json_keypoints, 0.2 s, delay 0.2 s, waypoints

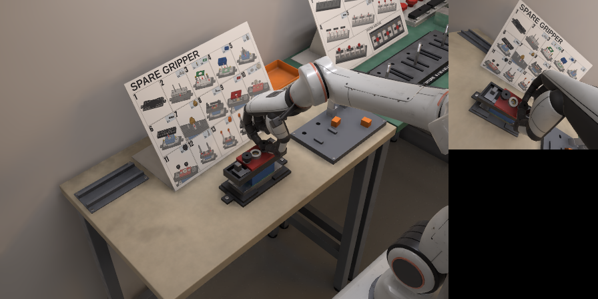R 507 29 95, 1 0 -100, 100 2 1, 9, tips 25 44 155, 25 85 157, 9 64 89, -14 61 80, -31 60 72. Base. Camera -168 690 942, 58 -46 -67, -65 -76 -4
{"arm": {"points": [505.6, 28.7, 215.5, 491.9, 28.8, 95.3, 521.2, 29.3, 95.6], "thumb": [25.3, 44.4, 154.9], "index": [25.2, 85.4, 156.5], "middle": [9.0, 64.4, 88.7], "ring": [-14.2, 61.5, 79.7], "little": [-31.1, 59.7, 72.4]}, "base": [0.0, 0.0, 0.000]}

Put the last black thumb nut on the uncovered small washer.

{"arm": {"points": [506.1, 29.7, 215.0, 488.7, 28.6, 94.9, 524.3, 29.2, 95.0], "thumb": [21.3, 40.1, 154.7], "index": [29.2, 89.9, 156.4], "middle": [9.0, 63.4, 92.8], "ring": [-14.2, 60.5, 82.9], "little": [-30.2, 58.7, 75.6]}, "base": [0.3, -0.1, 0.000]}
